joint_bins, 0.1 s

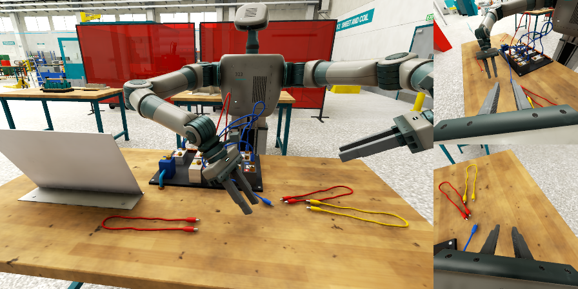R joints 84 27 -97 85 -80 46 -10, 707 7 926, 14 58 -81, 89 -43 -15, 34. L joints 98 33 -114 44 -16 97 77, 704 236 1101, -31 -78 -55, -93 36 2, 34. Torso joints 729. Base. Camera 1271 -19 1327, -93 -12 -36, -13 99 0

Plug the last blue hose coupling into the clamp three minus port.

127 128 128 128 128 127 129 68 128 128 128 128 128 128 128 68 128 128 128 128
